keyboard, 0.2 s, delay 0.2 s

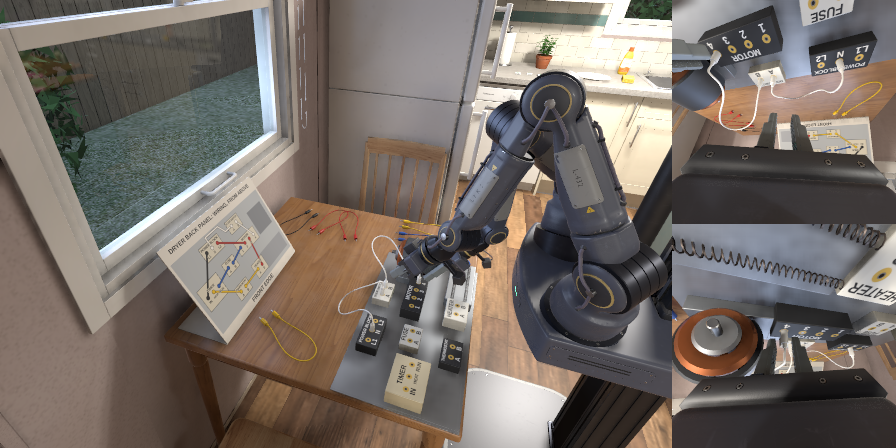R 283 758 870, -66 75 1, -1 1 -100, 22. L 173 662 769, -45 80 40, -67 0 -75, 19. Base. Camera 837, 1 56 83, 100 -2 0

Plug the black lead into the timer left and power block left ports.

R> d4 r45
